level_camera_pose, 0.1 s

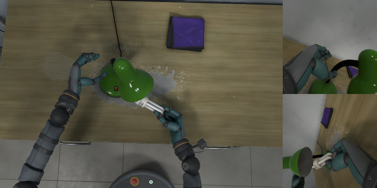R 66 1076 161, -81 -10 58, 44 55 71, 6, tips 13 32 124, 16 60 125, 6 45 62, -10 43 56, -22 42 51. L -144 1004 306, 80 37 47, 42 22 -88, 52, tips 15 -13 124, 21 -80 126, 4 -80 125, -12 -80 122, -27 -82 109. Camera 1177, 0 98 20, 100 0 0
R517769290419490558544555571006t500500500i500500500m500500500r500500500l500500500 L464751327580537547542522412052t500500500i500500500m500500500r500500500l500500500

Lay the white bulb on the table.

R519769288416498554544556570000t502516495i503484494l501500500 L459747323580537547542522412052r500499500l500499500
